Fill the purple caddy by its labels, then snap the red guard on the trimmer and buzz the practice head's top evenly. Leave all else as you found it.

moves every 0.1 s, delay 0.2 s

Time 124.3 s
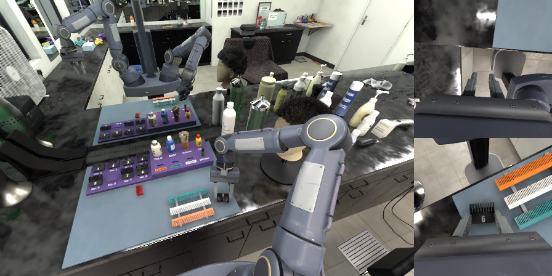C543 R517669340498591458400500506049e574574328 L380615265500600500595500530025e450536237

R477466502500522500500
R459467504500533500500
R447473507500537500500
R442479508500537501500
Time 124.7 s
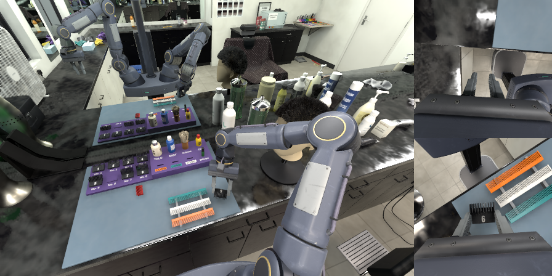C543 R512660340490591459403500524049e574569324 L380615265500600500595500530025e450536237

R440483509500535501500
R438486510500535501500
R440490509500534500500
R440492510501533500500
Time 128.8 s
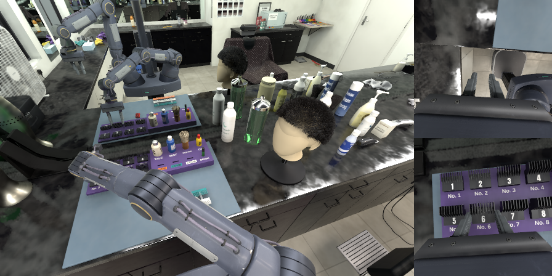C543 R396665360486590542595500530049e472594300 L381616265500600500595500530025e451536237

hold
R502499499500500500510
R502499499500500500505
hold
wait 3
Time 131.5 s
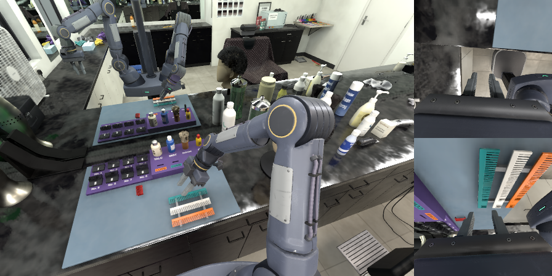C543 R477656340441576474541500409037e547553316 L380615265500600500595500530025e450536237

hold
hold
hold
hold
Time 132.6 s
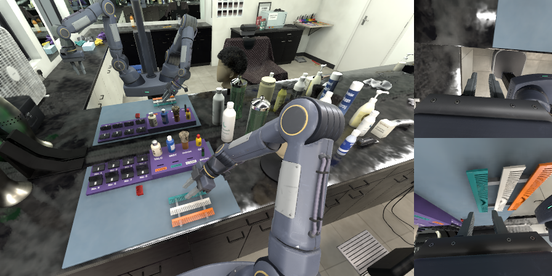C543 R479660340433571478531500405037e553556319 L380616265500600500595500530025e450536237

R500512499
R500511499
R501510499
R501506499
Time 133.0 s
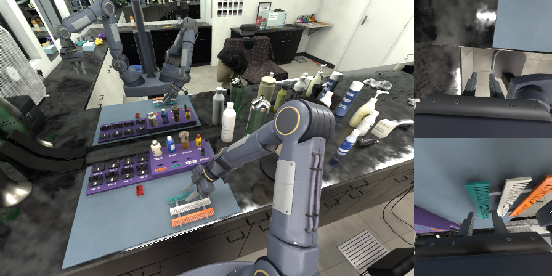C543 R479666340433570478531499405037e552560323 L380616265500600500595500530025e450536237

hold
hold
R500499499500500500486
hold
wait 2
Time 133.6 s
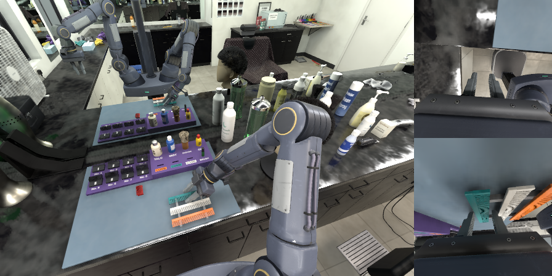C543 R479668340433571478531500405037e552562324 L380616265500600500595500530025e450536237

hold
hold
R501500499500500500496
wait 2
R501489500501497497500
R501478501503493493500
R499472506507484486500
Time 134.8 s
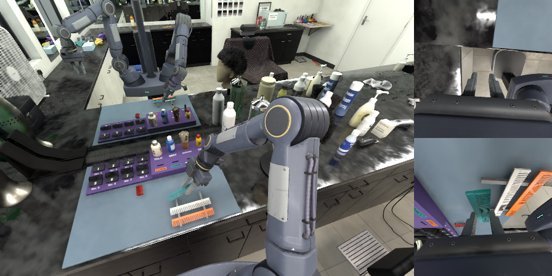C543 R479657343454584473552501414027e541553316 L380616265500600500595500530025e450536237

R493474530523471481500
R491475532525471484500
R489476532526471487500
R488477534528471489500
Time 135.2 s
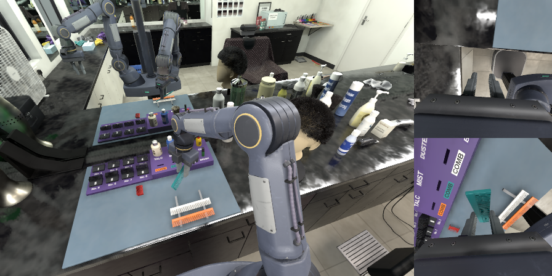C543 R476646355493599490583500444027e526551309 L380616265500600500595500530025e451536237

R487479534529471493500
R486483532530471496500
R486486529530471499500
R487492523526474502500
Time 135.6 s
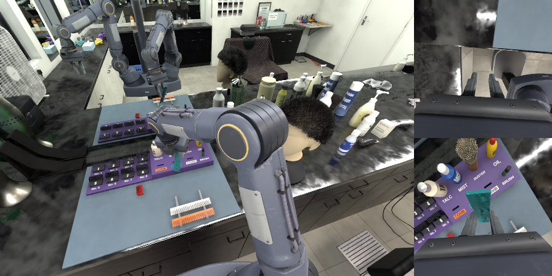C543 R470636370504595531599500485027e519548302 L380616265500600500595500530025e451536237

R489500516522478503500
R494508508514485503500
R497513502507491502500
R500509500503497501500
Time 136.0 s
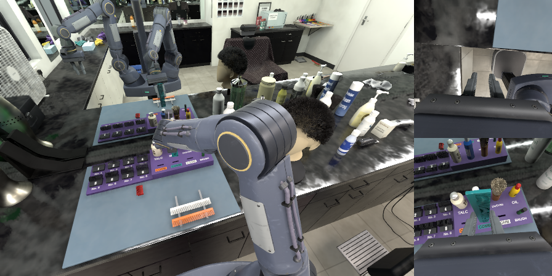C543 R464632381485576564597500523027e518546295 L380616265500600500595500530025e450536237

hold
R502500498
hold
R501501499
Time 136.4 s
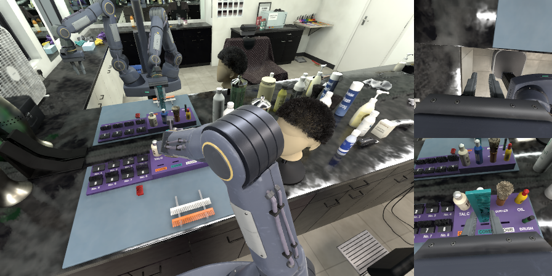C543 R463636382479571567595500530027e514546293 L380616265500600500595500530025e451536237

R502509499500499501500
R502518499
R502518499
R501512499
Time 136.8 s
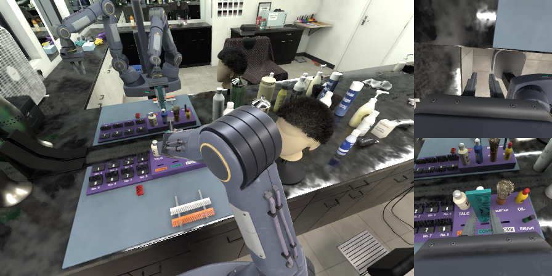C543 R463638381478571567595500531027e512547292 L380616265500600500595500530025e451536237

R501505499
hold
hold
hold
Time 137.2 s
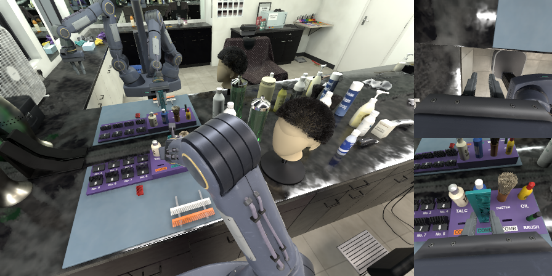C543 R463643381478571567595500531027e506549291 L380616265500600500595500530025e451536237

hold
R502500498
R502501497500501500500
R501501498
R501501500
R500501502
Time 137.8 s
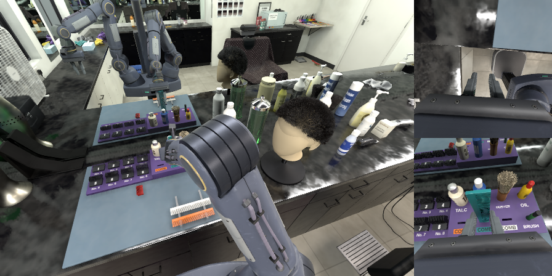C543 R464644381478571567595500531027e506550291 L380616265500600500595500530025e451536237

R500502502
R501503501
R501504500
R501507499
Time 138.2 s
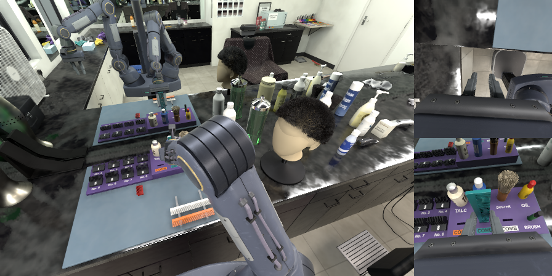C543 R463645382478571567595500530027e505550292 L380616265500600500595500530025e451536237

R501510498
R501511498
R501511498
R502507499
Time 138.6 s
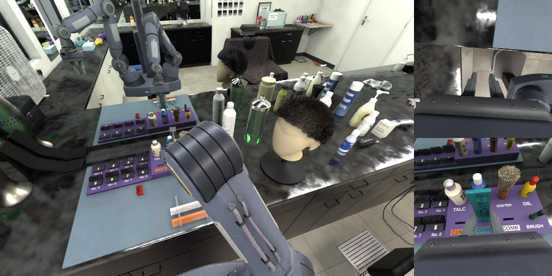C543 R463649381478571567595500530027e501552291 L380616265500600500595500530025e451536237

R501504499
R501501499
hold
hold
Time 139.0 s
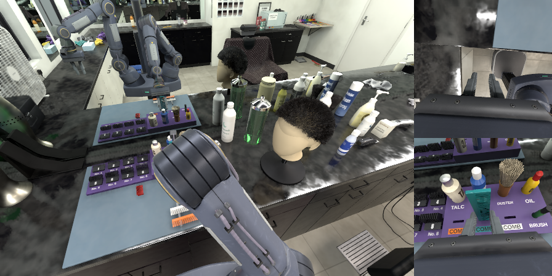C543 R463652381478571567595500530027e496555289 L380616265500600500595500530025e451536237

hold
hold
R502499499
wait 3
R501500499500500500512
hold
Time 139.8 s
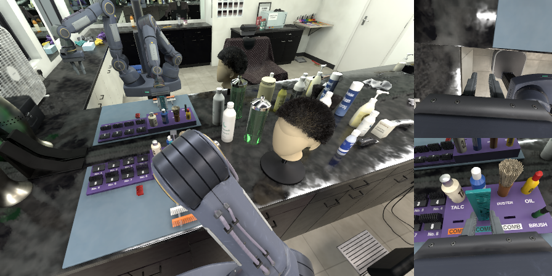C543 R464652381478571567595500530027e496555289 L380616265500600500595500530025e451536237

hold
hold
hold
hold
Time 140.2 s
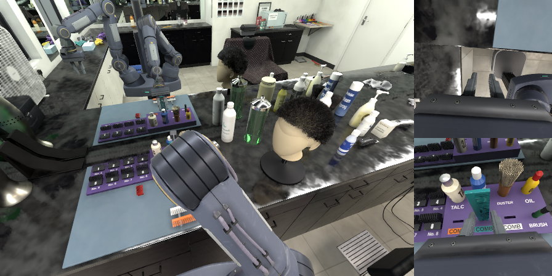C543 R464652381478571567595500530039e495555289 L380616265500600500595500530025e451536237

R503494494
R506485486
R509482479496504499500
R511485476489512497500
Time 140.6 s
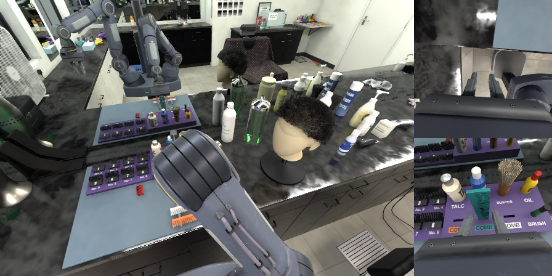C543 R464650379478571567595500530039e496555288 L380616265500600500595500530025e451536237

R514489475483518497495
R517495470477523498500
R518501464472526499500
R517504461470528502500
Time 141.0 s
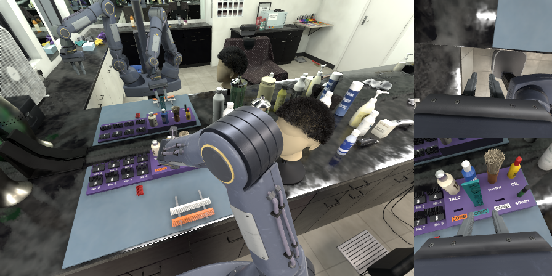C543 R469645369493583556599501511039e513546292 L380616265500600500595500530025e450536237

R516506460470529506500
R514507462471529509500
R513508463472529512500
R512510464473529515500
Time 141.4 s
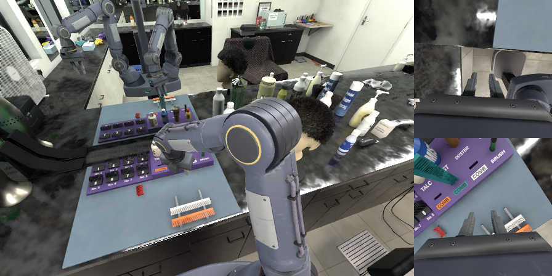C543 R477647353504599515595501468034e522546299 L380616265500600500595500530025e451536237

R510510466475530518500
R508511470478529520500
R507512472480529522500
R506513477483528523500
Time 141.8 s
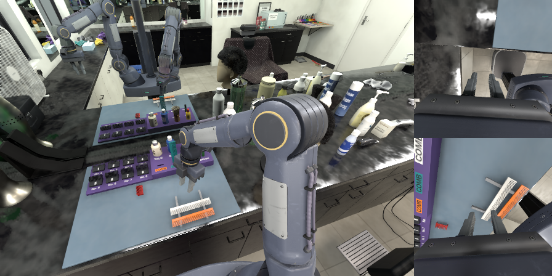C543 R481651338479596480572501431034e534546304 L380616265500600500595500530025e450536237

R504513483487525522500
R502515490491519518500
R501515495495514513500
R500509498498507506500
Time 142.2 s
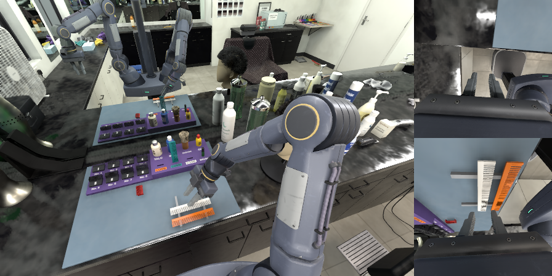C543 R483657329441577475539500408034e549549309 L380616265500600500595500530025e450536237

hold
R500499498500500500500
R500499499
R500501499
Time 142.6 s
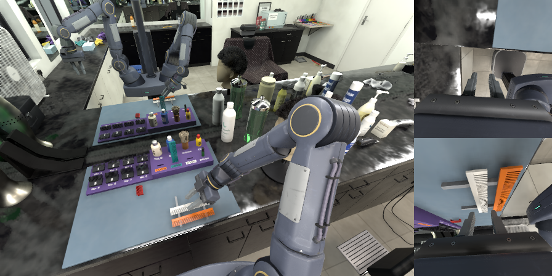C543 R483660329433571478531500405034e555553314 L380616265500600500595500530025e450536237

R500505500
R500509500500501500500
R500512500
R500512499
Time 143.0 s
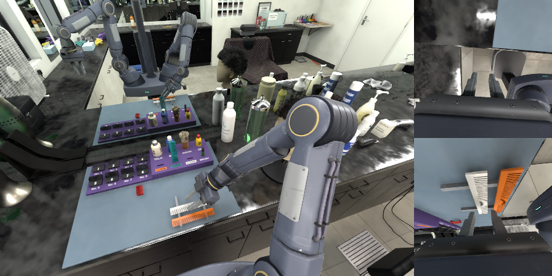C543 R483662329433571478531500405034e555554315 L380616265500600500595500530025e450536237

R500511499
R500510499
R501506499
hold
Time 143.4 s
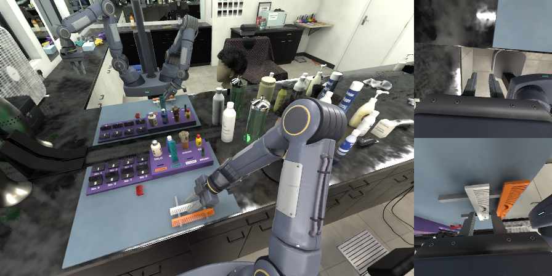C543 R482667329433571479530500405034e554557319 L380616265500600500595500530025e450536237

hold
R500499499500500500489
hold
hold
hold
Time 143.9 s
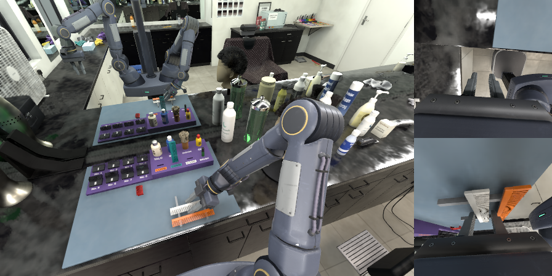C543 R482668329433571479530500405034e554558321 L380616265500600500595500530025e450536237

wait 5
R500500499
hold
hold
R500489500501497498500
R501477502503492494500
R502471509507484486500
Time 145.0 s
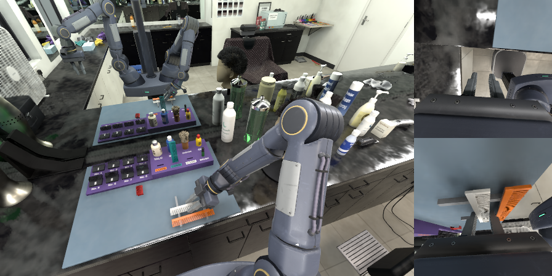C543 R482668329433571479530500405027e554558321 L380616265500600500595500530025e450536237

R504470519510477479500
R504470529514473476500
R504471536518471476500
R504472540521471478500
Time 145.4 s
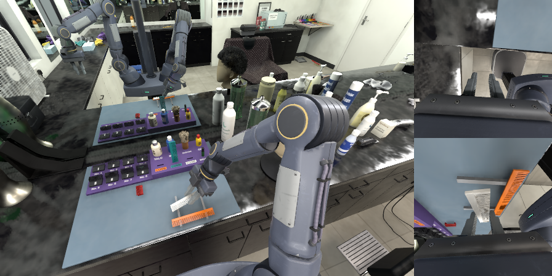C543 R483657333453584473551501414027e545549310 L380616265500600500595500530025e450536237

R503473543523471480500
R502475546526471483500
R500476547527470486500
R498478546528470489500
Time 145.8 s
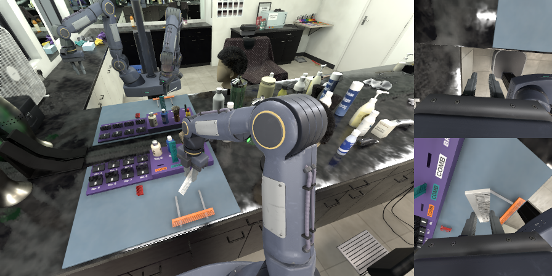C543 R485645350492599490583501444027e532547304 L380616265500600500595500530025e451536237

R497479546530470492500
R496483543530471496500
R495487540529472499500
R494494533527474501500
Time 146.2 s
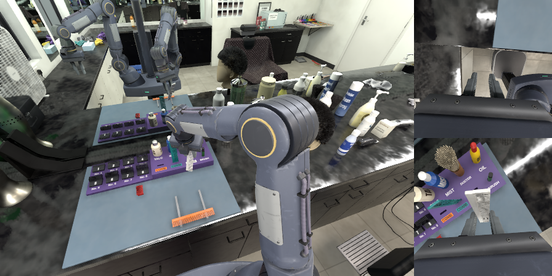C543 R484635371504595532599501485027e528545300 L380616265500600500595500530025e451536237

R494502523522478503500
R496510511514485503500
R498514503508491502500
R500509499
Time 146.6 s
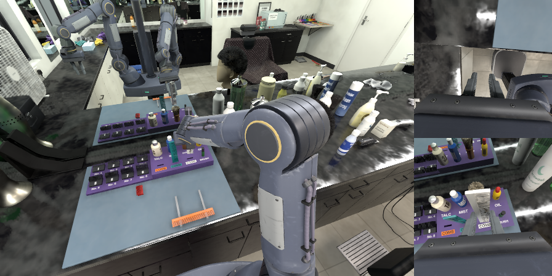C543 R481632386485576564597500523027e528543296 L380616265500600500595500530025e450536237

hold
hold
hold
hold
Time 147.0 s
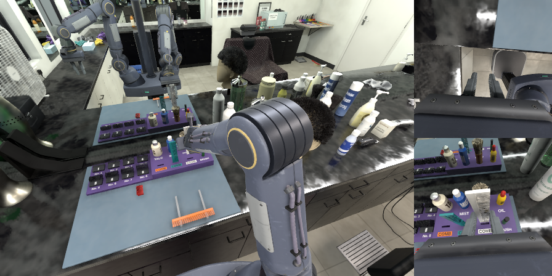C543 R480636386478571567595500531027e523544295 L380616265500600500595500530025e451536237

hold
R500509499500500501500
R500518500
R500517500
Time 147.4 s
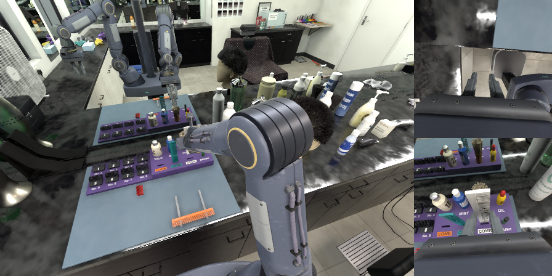C543 R480636387478571567595500530027e523544295 L380616265500600500595500530025e450536237

R500511499
hold
hold
R501499499
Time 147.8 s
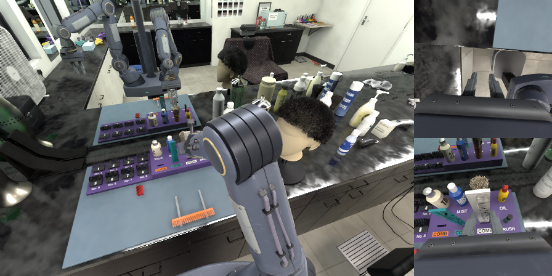C543 R480643387478571567595501531027e514547295 L380616265500600500595500530025e451536237

hold
R501500499
R502500497500499500500
R503501496
R502501498
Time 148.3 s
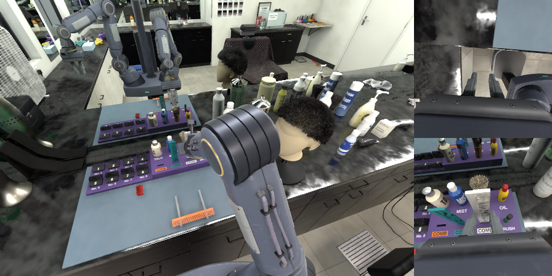C543 R480643386478571567595501531027e513547294 L380616265500600500595500530025e451536237

R501502500
R500502502
R500502502
R500503501
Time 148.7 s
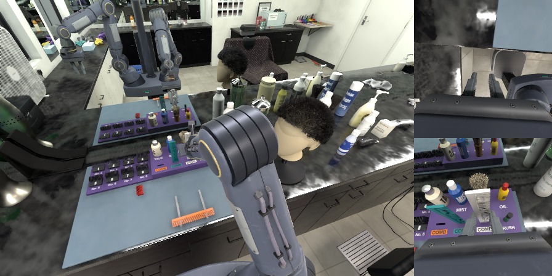C543 R480644386477571567595501531027e512547294 L380616265500600500595500530025e451536237

R501504499
R501507498
R501510498
R501511499
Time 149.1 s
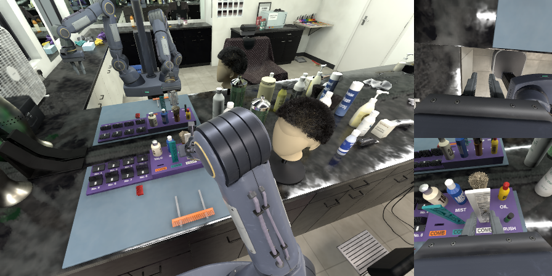C543 R480646387477571567595501531027e510549295 L380616265500600500595500530025e450536237

R501511499
R501508499
R501504499
hold
